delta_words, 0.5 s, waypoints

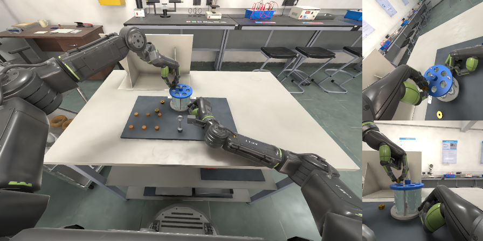R 42 398 452, -52 57 64, 35 -54 77, 0, tips 21 44 81, 17 47 124, 6 43 74, -10 41 66, -22 39 60. L -39 307 502, 7 100 5, -83 9 -55, 8, tips 16 -35 124, 24 -58 125, 6 -58 126, -10 -42 56, -22 -42 51. Base. Head 2 48. Camera 1274, 0 74 67, 100 0 0

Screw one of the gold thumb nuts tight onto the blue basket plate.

R left 1 down 6 away 1 tipnear 1 open 1t500501500i499503500m500500500r500499501l500500501 L down 3 away 2 cw 38 open 8t500505500i500495500m500495500r500500500l500500500 B500500500
